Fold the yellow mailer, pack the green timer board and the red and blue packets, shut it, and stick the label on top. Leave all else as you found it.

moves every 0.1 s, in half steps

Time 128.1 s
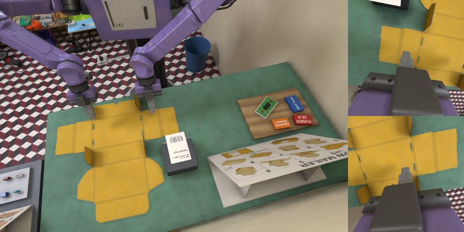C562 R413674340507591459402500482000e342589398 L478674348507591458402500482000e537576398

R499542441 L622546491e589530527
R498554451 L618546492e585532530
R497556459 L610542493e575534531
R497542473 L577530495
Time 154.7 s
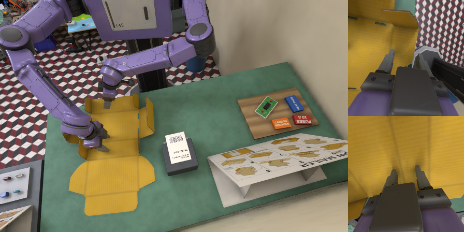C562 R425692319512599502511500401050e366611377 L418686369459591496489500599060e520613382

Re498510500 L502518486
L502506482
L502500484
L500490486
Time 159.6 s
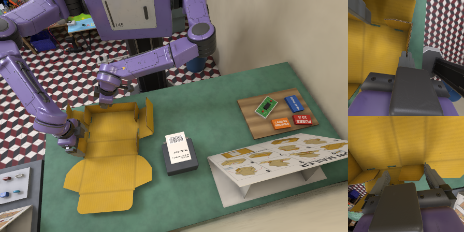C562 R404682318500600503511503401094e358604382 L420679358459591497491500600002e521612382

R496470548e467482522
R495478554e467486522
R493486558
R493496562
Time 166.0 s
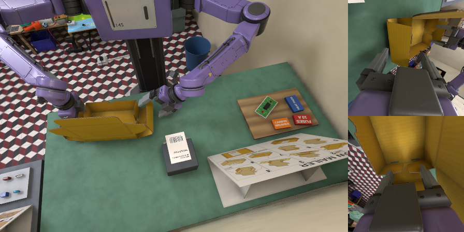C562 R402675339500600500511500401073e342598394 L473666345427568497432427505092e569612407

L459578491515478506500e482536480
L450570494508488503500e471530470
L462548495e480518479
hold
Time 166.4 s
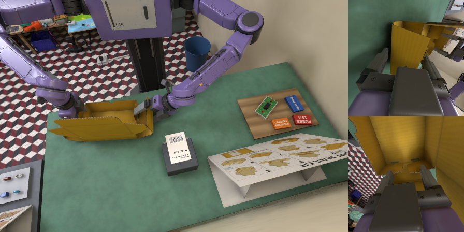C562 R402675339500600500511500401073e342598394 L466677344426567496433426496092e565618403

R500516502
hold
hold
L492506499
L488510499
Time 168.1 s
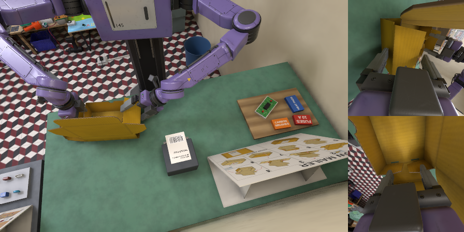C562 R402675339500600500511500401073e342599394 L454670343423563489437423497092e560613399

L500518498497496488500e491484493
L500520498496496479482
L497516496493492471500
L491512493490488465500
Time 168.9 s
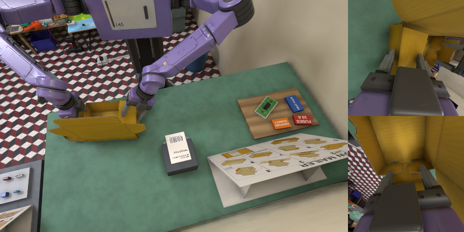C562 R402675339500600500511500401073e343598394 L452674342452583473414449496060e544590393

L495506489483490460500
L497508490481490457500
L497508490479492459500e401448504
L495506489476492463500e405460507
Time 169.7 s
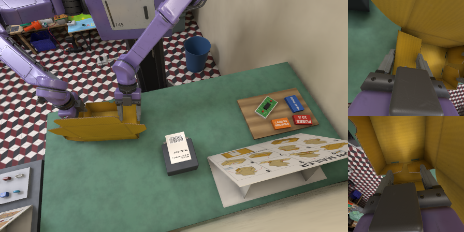C562 R402675339500600500511500401073e342598394 L452676340496585448400492495060e510574395

L513534495486498480500
L521540496493500491476
L531550498e498522486
L529550497502500498466e506524483
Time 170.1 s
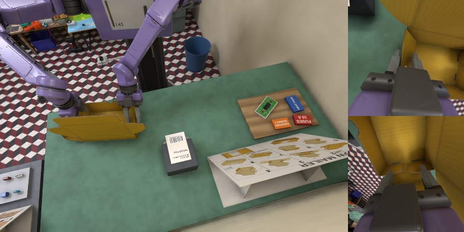C562 R402675340500600500511500401073e342598394 L454682340502581442400499495034e504575395

L522534499
L510526499
hold
hold
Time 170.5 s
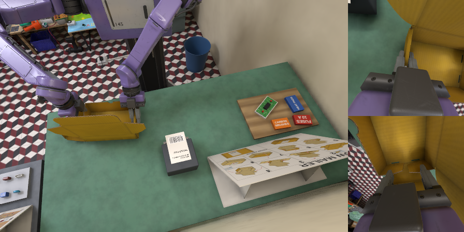C562 R402675340500600500511500401073e342598394 L456683339503581442400499495013e505576394

hold
hold
L506524499
L506526499
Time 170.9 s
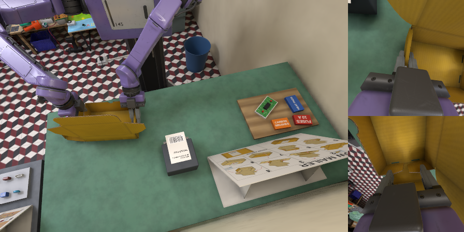C562 R402675340500600500511500401073e342598394 L456683340503581442400500494012e505576394

hold
L506526499502500498508
L506530499
L506532499
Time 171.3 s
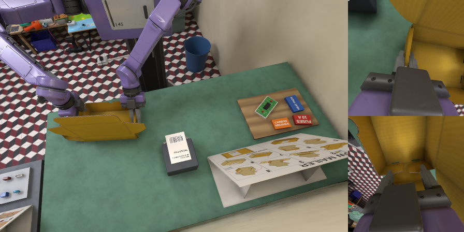C562 R402675340500600500511500401073e342598394 L456684340503581442400500494014e505577393

L506534497
L506536499
L504538498
L504538498
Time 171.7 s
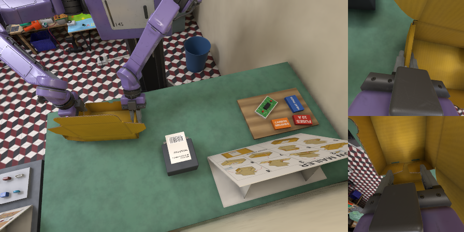C562 R402675340500600500511500401074e342598394 L457688340504582443400500494014e504578392

L504536497
L504534497
hold
hold
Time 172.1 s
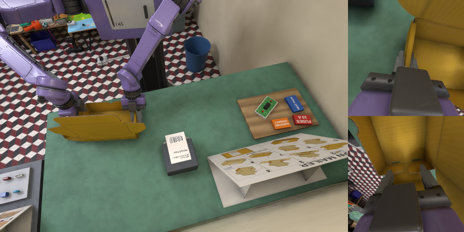C562 R402675340500600500511500401073e343598394 L457689340503583444400500494014e504579392

R498488500504508497503 L505528495496500500514
R496462503509516493508
R493446507513526490500
R493446509516532486504
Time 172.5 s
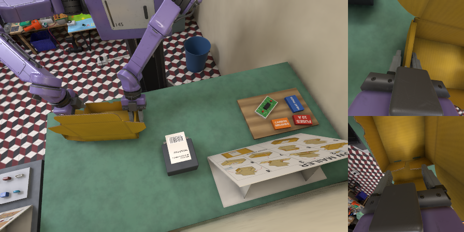C562 R401671341503600503505503400081e341596396 L457689340503584445400500494028e504579392

R493456511518536486500 L505516493
R491460511520538484504 L505508493
R489464511520540484500e481502520 L505506493
R487466510520538484500
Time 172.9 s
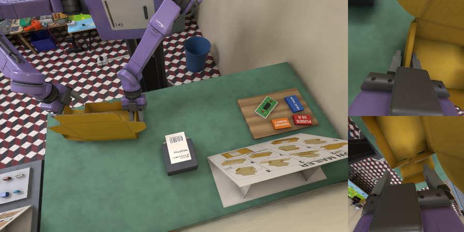C562 R399662344515598512480515403089e338595400 L457689340503584445400500494028e504579392

R483472508520538486500
R479478504520538486504
R476486497518538484500
R472494495518538484500
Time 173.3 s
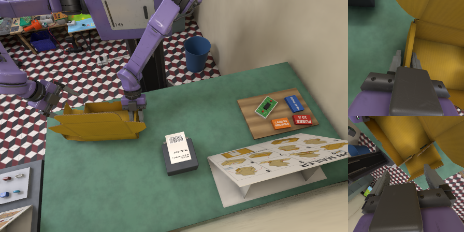C562 R396657345528594518460529413093e334596404 L457689340503583444400500494028e504579392

R467500492518538484500
R465504490520538484500
R463510485520538486500
R462514483520538486500
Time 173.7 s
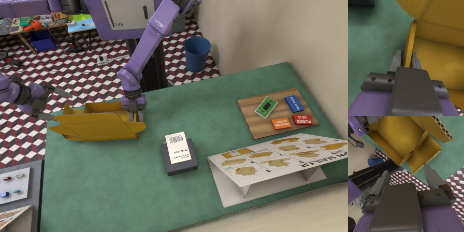C562 R390657344542588521444543429093e331598407 L457689340503583444400500494028e504578392

R464518484518538486500
R468522484518538484500
R477526487518538484500
R487530488518538484500
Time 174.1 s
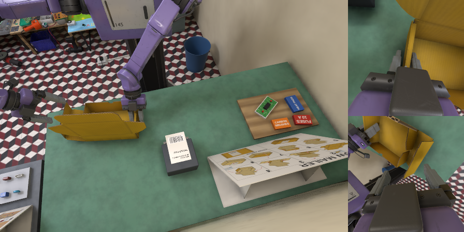C562 R384661341555581519434556449093e329602409 L457689340503583444400500494028e504578392

R497536492518538486500
R507540493518540486500e489528511
R511544493518540486500
R515546494518538484500
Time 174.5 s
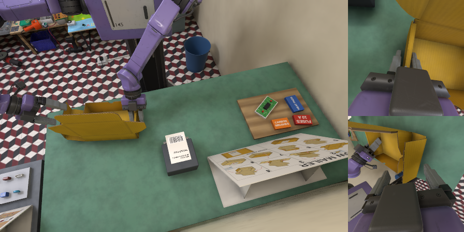C562 R384667340566574513430567473093e327606411 L457689340503583444400500494028e504578392

R517548494516536484500
R523550497516532486500
R536554498511524491500
R544556499
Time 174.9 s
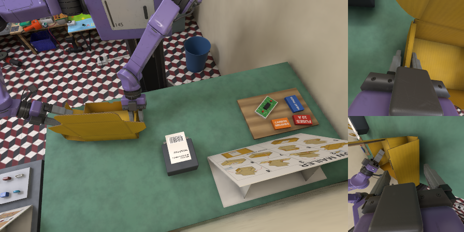C562 R388676340574567506433574494093e327609412 L457689340503583444400500494028e504578392

R542546501
R530528500
R520502498
R518482498
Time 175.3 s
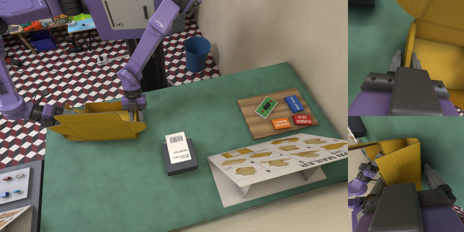C562 R394682340574567505433574496093e328610409 L457689340503583444400500494028e504578392

R522466499
R528462499
R530464500500500498500
R530470500500500496500
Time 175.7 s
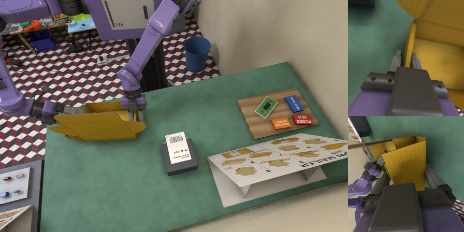C562 R398675340574567505433574496093e328608410 L457689340503583444400500494028e504579392

R530476500499504494500
R531480498495506493500
R531484498493508493500
R527488497493508493500
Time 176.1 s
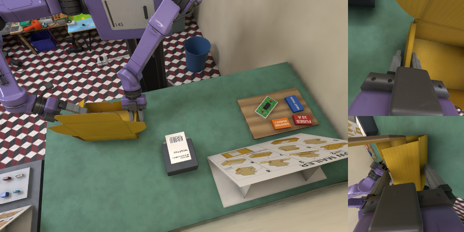C562 R403672341576565502435576496093e327607411 L457689340503583444400500494028e504579392

R517500496
R507510495496506502484
R501518494497506512500
R498520496493506521483
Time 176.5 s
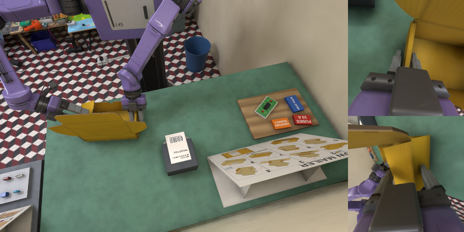C562 R405672340576565496435576496077e327607412 L457689340503583444400500494028e504578392

R503516494490508529500e502486500
R507512495486512533500
R511508493482514536500
R513506494479512538500
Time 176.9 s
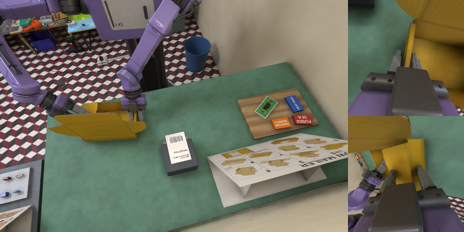C562 R406674340561578486421561495060e327603412 L457689340503583444400500494028e504579392

R511506491479512538500
R509506491479512538500
R509506493477510538500
R509508493477508538500e544436473
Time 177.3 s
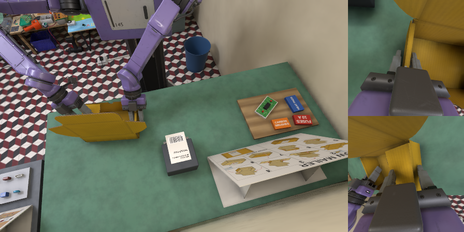C562 R407675339539587471408540494061e332593409 L457689340503583444400500494028e504579392

R507508493476508535500e548442472
R507508493476508533500e550450470
R507508493474506531500e548458470
R505510493476504531500e546470467
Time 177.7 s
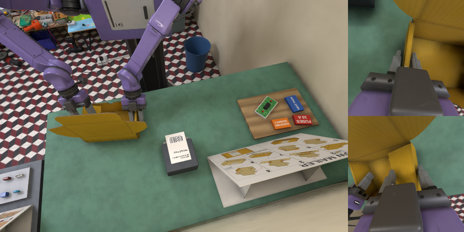C562 R408676338518588455402518494061e341583404 L457689340503583444400500494028e504579392

R499520492476502529500e541488465
R493530491477500525489e532502466
R487536492484500516500e515514474
R483536494493500507474
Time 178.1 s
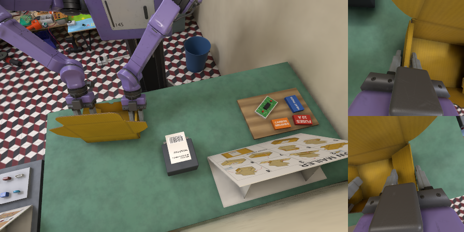C562 R407680337504582443400501493050e347582398 L457689340503583444400500494028e504578392

R476540495
R476544497500500500465
R478534497
hold
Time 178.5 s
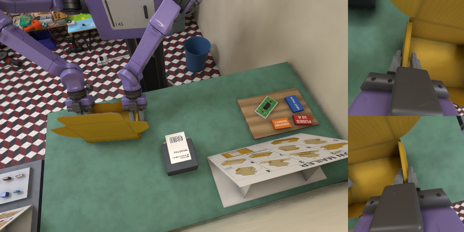C562 R404685336505581442400501492013e344586397 L457689340503583444400500494028e504578392

hold
hold
R492524499
hold
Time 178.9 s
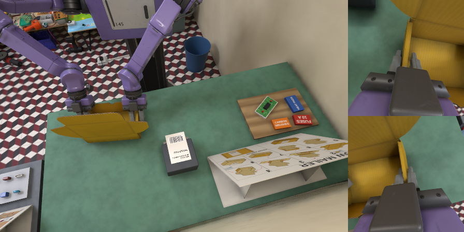C562 R404685336505581442400501493013e344586397 L457689340503583444400500494028e504579392

hold
R492526499502502500507
R492530499
R492532497
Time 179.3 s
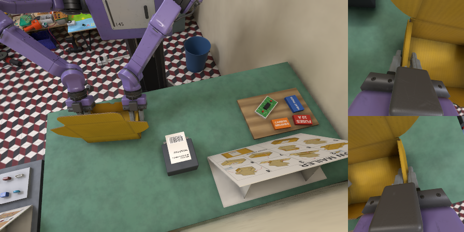C562 R404686336504581442400500493014e344587397 L457689340503583444400500494028e504579392

R492534497
R492538497
R492540497
R492544497
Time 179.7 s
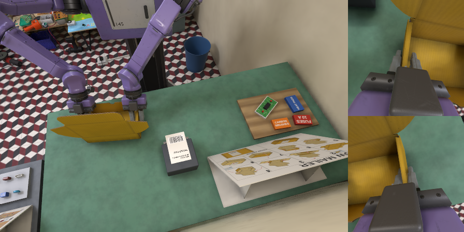C562 R403688337504582443400500493014e345588396 L457688340503583444400500494028e504579392

R493542495500502500500
hold
hold
hold
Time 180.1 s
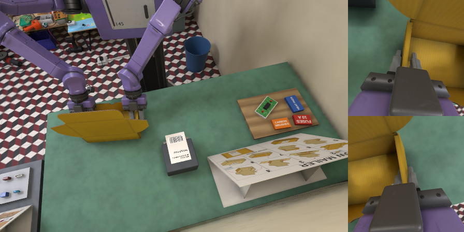C562 R403689337504583445400500493014e346588395 L457688340503583444400500494028e504579392

hold
hold
hold
R500532486494500499514
R506534481494498499500
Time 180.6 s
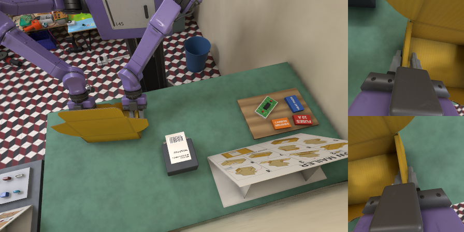C562 R403689337504584445400500493018e346587395 L457688340503583444400500494028e504579392

R507532479
R504530480496498502500 L500510496500500500500
R502518484510500503500 L506506497514498500500
R499504490524502505500 L512500499530496502500e539504495
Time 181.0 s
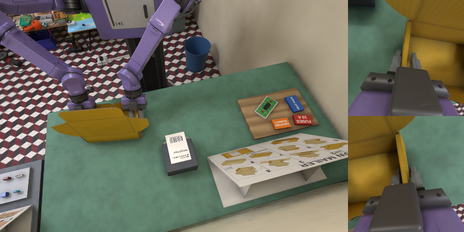C562 R404690337506585447400501491027e348586395 L457688341503583444400500494028e505579392

R497492490534502506500e547456492 L510492497540496503500e558514489
R497480494537502507472e537464496 L504484498542498505472
R500480500526502503500e523480497 L500484502530500504500
R502486502514502500500e510490497 L498490504516500502500
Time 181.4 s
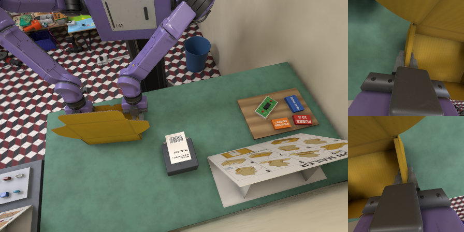C562 R404688336502595468400500491013e354580393 L459687340503594467400500492013e515582390

R500494500
R500498496
R511500495 L506502499
R521500492 L517500496
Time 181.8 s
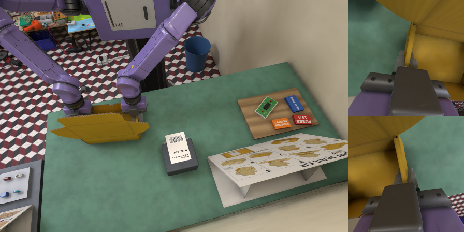C562 R404688336503595470400500491013e355580393 L459686340503595469400500492013e515582390

R538498488 L531500492
R548498486 L544500489
R554498484 L550502486
R554498484e539506477 L550502486
